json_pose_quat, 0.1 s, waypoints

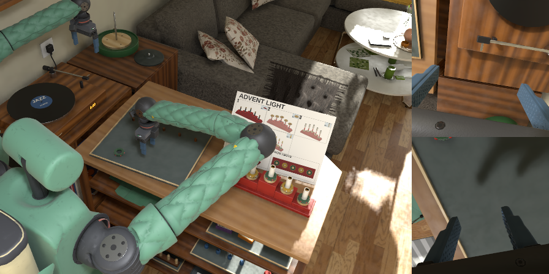R 634 55 90, 0 -1 -100, 100 4 0, 58. L 859 546 290, 0 0 -100, 0 100 0, 110. Camera -398 -708 1361, 66 32 -69, 49 -87 6
{"right": {"position": [0.634, 0.055, 0.090], "rotation": [0.001, 0.694, 0.720, -0.004], "gripper": 0.058}, "left": {"position": [0.859, 0.546, 0.290], "rotation": [0.001, 0.000, -1.000, 0.001], "gripper": 0.110}}

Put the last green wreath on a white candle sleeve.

{"right": {"position": [0.616, 0.125, 0.076], "rotation": [-0.001, 0.697, 0.717, 0.000]}, "left": {"position": [0.860, 0.546, 0.290], "rotation": [0.001, 0.000, -1.000, 0.000]}}
